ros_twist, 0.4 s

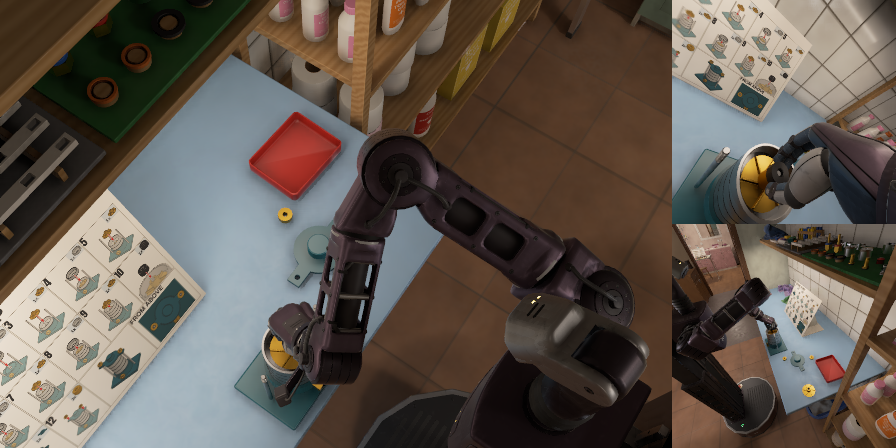R 394 65 165, 0 0 -100, 95 -32 0, 22, tips 13 20 105, 20 54 106, 6 55 106, -8 34 55, -18 32 50. Base. Camera 160 277 1305, 24 -33 -91, -81 -59 1

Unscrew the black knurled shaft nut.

twist: {linear: {x: -0.001, y: 0.002, z: -0.001}, angular: {x: 0.00, y: 0.02, z: 1.92}}
gripper: {position: 0.004}
thumb: {thumb_x: 0.003, thumb_y: 0.028, thumb_z: -0.009}
index: {index_x: -0.002, index_y: -0.012, index_z: -0.005}
middle: {middle_x: -0.002, middle_y: -0.013, middle_z: -0.006}
ring: {ring_x: 0.000, ring_y: 0.000, ring_z: -0.008}
little: {little_x: 0.002, little_y: 0.002, little_z: -0.005}
cmd_vel: {linear: {x: 0.000, y: 0.000}, angular: {z: 0.000}}
